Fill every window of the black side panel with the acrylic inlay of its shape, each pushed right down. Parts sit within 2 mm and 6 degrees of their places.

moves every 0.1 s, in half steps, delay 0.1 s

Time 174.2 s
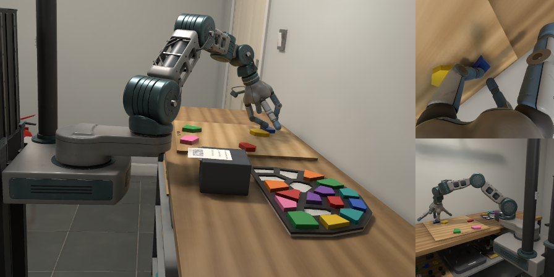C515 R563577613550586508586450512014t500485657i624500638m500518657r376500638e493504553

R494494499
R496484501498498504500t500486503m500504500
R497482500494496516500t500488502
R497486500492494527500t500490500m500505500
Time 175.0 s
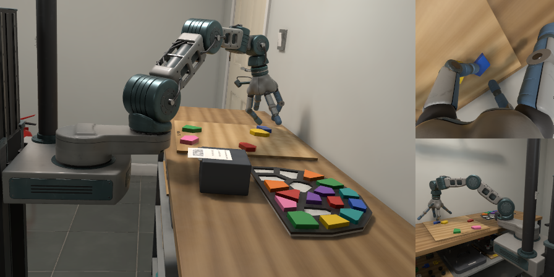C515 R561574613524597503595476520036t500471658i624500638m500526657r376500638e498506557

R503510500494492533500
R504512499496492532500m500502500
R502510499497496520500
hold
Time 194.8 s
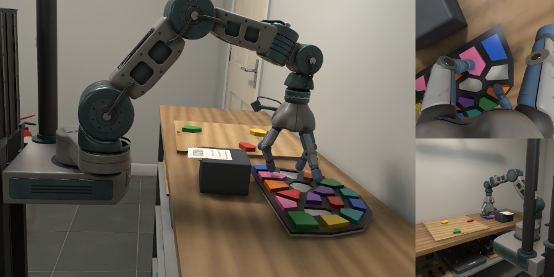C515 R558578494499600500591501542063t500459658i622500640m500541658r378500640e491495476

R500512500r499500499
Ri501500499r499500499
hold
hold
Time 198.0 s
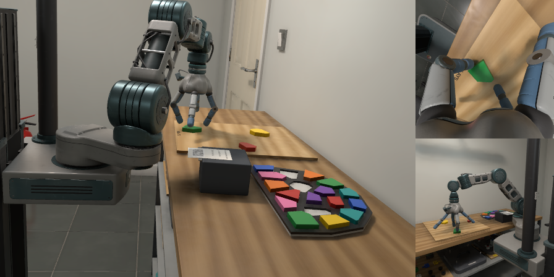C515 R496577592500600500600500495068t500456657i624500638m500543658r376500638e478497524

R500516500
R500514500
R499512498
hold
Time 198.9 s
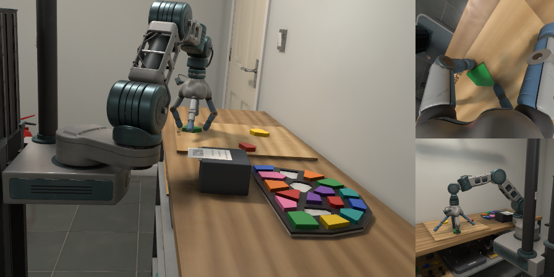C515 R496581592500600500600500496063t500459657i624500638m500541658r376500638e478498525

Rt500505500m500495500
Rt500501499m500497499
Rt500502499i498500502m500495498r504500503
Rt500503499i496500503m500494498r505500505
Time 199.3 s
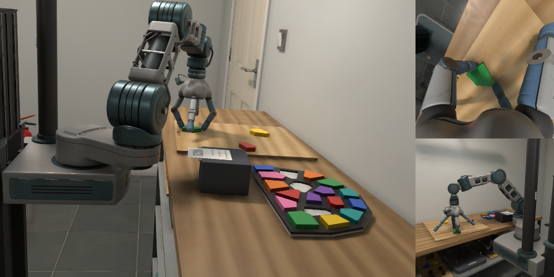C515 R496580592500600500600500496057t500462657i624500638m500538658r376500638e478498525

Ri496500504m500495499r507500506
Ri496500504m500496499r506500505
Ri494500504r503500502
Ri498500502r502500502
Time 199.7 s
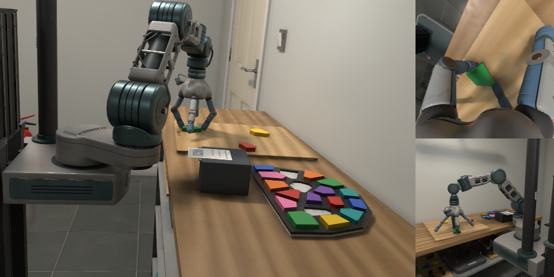C515 R496581592500600500600500496056t500462657i620500642m500537657r383500644e478498525

R502488499i498500501r503500502
R502464499500502500500i497500502
R513448484500508500500i497500502r501500500
R532446455500516500500i498500502r501500500
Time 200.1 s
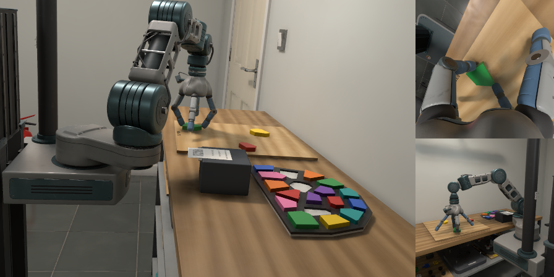C515 R496576592500600500600500494056t500462657i615500646m500537657r387500647e478496522

R553460426500526500500
R566482407500536500500
R575496398498544501500i502500498
R578500396498548501500i504500497
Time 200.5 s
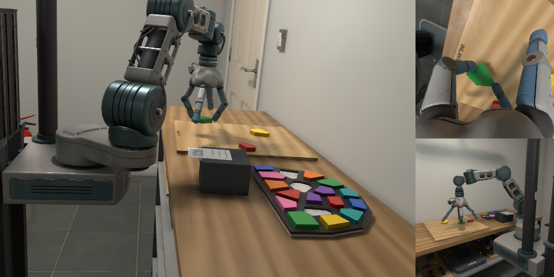C515 R508569575500600500596500472056t500462657i614500647m500537657r387500647e479491509

R578500396500552500500e504498440
R577500394500556500500i499500500
R575500395500556500500i500500499
R576500397500556500500i499500501
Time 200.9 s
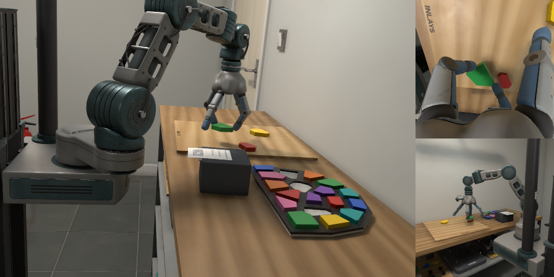C515 R523569555500600500581500441056t500462657i617500644m500537657r387500647e480491499

R576500397497558500500i497500502
R577498394497558500500
R578500396500554500500
R576500397500550500500
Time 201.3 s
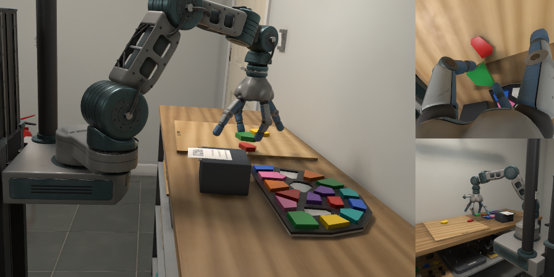C515 R540569533500600500549500413056t500462657i614500646m500537657r387500647e484491490

R573500399499546498500e530520469
R569502404499540498500
R560510416499532498500
R550524435499524498500
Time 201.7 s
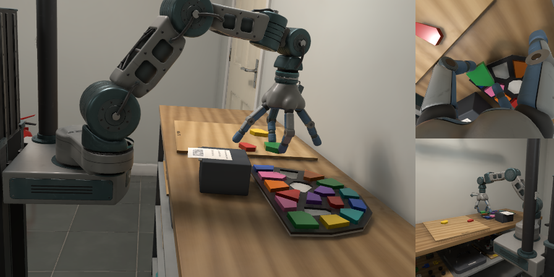C515 R556569511500600500515500401056t500462657i613500647m500537657r387500647e490494482

R533534460499516498500
R515536480499508498500
R504530492500504500500
hold
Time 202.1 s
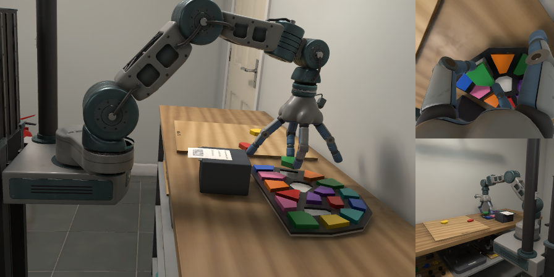C515 R563576500500600500502500400056t500462657i613500647m500537657r387500647e496497480

hold
hold
hold
hold
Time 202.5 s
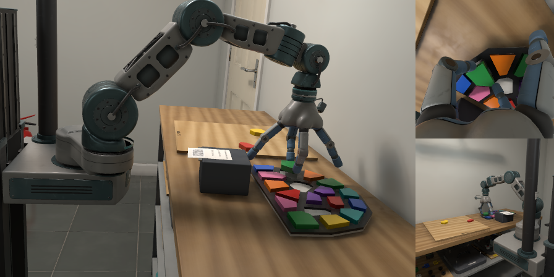C515 R563577500500600500501500400056t500462657i613500647m500537657r387500647e496498480

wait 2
R501506502
R501512502
R500514500
R500512500
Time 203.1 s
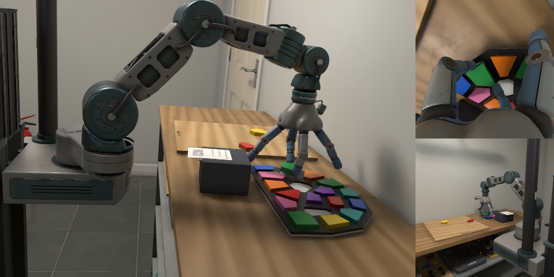C515 R564579500500600500502500400056t500462657i613500647m500537657r387500647e496498480

R500510500
R500510500
R500508500
hold
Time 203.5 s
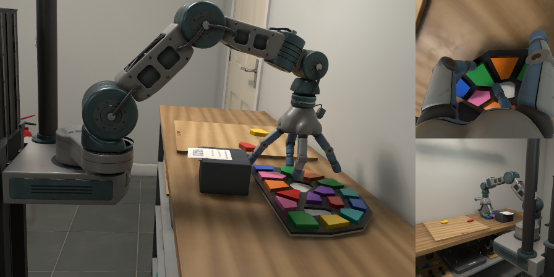C515 R564582500500600500502500400056t500462657i613500647m500537657r387500647e497499480

hold
Rt500502500m500497500
Rt500501500m500499500
Rt500499500m500501500
Rt500497500m500503500
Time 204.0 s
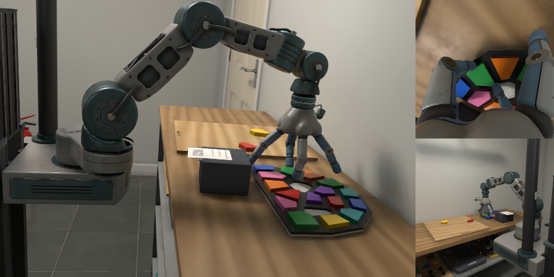C515 R564582500500600500502500400057t500462657i613500647m500538658r387500647e497499480

hold
Rt500499500
R500498500
R500486500
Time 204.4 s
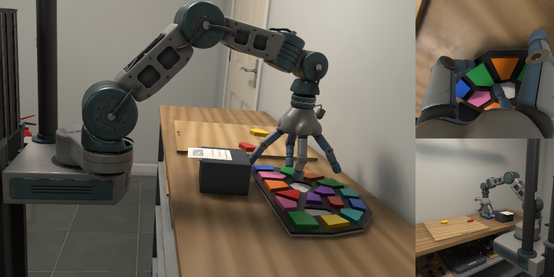C515 R564582500500600500502500400062t500459657i613500647m500540657r387500647e497499480

R499476506i504500497m500501500r496500498
R494480533i507500495r493500495
R490490561i508500494r492500494
R491498560t500499500i507500494r493500494
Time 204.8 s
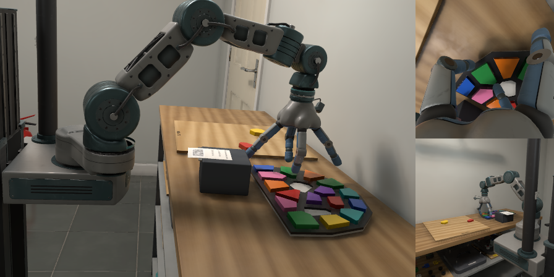C515 R563578505500600500502500400063t500459657i617500644m500541657r382500644e496498481

R495504538i505500496
R498512514i503500497
R499516506
Rr499500499
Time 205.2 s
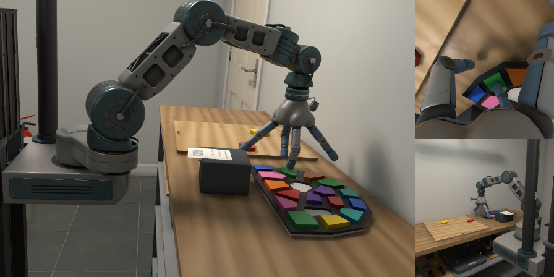C515 R562579512500600500501500400064t500458658i624500638m500541657r377500639e497498485

R500506500
hold
hold
R499480506e495504496
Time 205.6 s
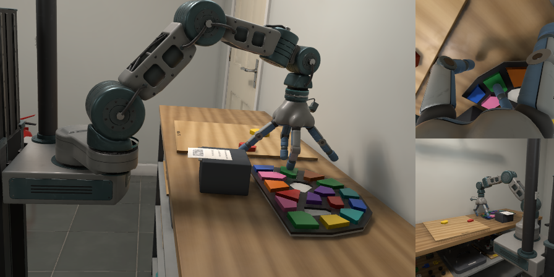C515 R562580512500600500501500400063t500458658i624500638m500541657r376500638e497498486

R497456520m500501501
R494448551502502499500
R493458583500504500500
R491476609500504500500
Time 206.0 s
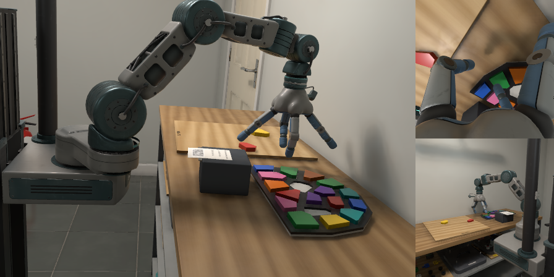C515 R561571520500600500500500400064t500458658i624500638m500542658r376500638e496497487

R489492620500504500500
R487500624500504500500
R489500626500506500500e522522575
R489500623500506500500e520524577
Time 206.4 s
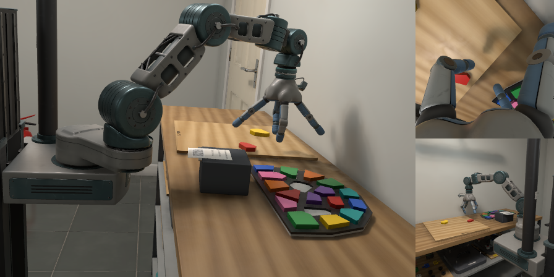C515 R558569549500600500496500400065t500458658i624500638m500542658r376500638e501500506

R489500623500504500500e523528584
R489502626500504500500
R487502624502506499500
R489500616502504499500
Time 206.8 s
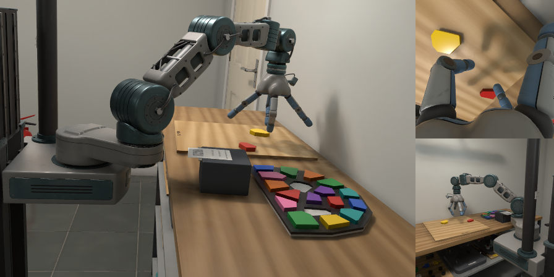C515 R556569573500600499493499400065t500458658i624500638m500542658r376500638e505504520

R490502607500504500500
R493512593e504514578
R493522573e498504563
R496530542
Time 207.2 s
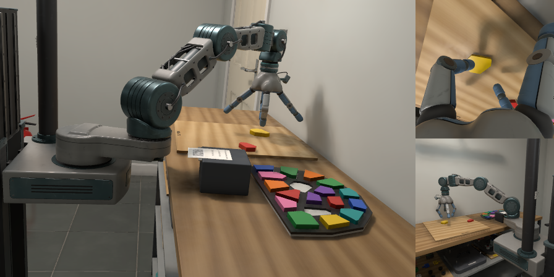C515 R554572596499600499490499400065t500458658i624500638m500542658r376500638e507509542

R498534518502502499500
R500522503
hold
R500500500
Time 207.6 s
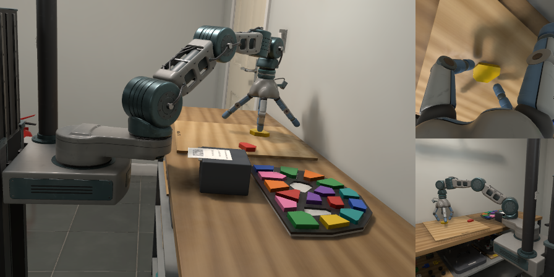C515 R553576599500600500489500401065t500458658i624500638m500542658r376500638e507510543

hold
hold
R499506498500498500500
R499514498
R500516500
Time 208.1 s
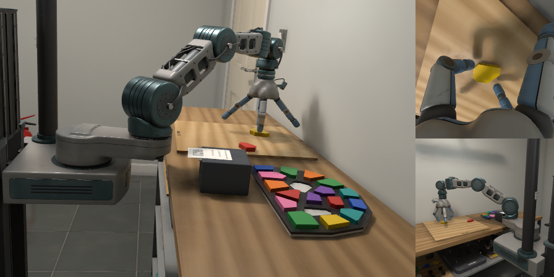C515 R554577599500600500490500400065t500458658i624500638m500542658r376500638e507510543

R500514500
R500510500
R500506500
hold
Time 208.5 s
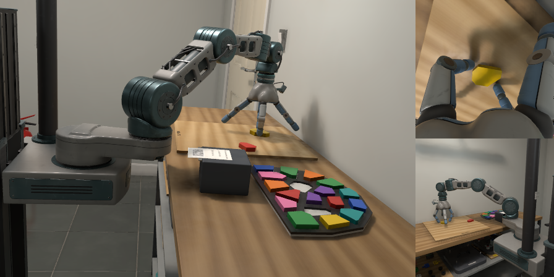C515 R554580599500600500490500400065t500458658i624500638m500542658r376500638e508511543

hold
Rt500505500m500494500
hold
R500500500t500505500m500494500
Rt500505500m500494500
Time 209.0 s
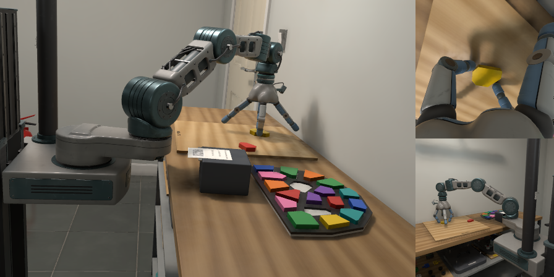C515 R554580599500600500490500400055t500463658i624500638m500537658r376500638e507511543

Rt500501500m500497499
Rt500502499i498500502m500495498r503500503
Ri497500503r506500505
Rt500504499i496500504m500494499r507500506
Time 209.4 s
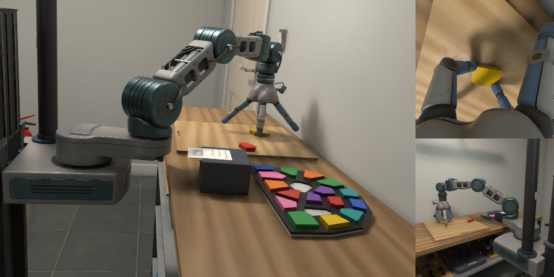C515 R553580599500600500490500400052t500464657i623500639m500535658r377500639e507511543

Rm500495499
Ri497500502r505500504
hold
R500496500i498500502
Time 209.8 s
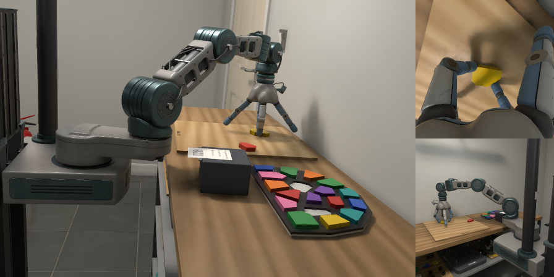C515 R553580599500600500490500400051t500465657i619500643m500535658r384500645e507511543

R500478500i495500504r502500501
R501458494500502500500
R502448469500506500500i498500501
R505450438500512500500
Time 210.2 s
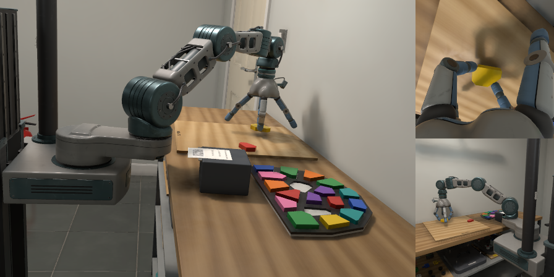C515 R554575598500600500489500401051t500465657i614500646m500535658r387500647e507510543

R509466405500520500500i499500500
R511486387500526500500
R512498379498530501500e487470409
R514498378498532501500e486476412
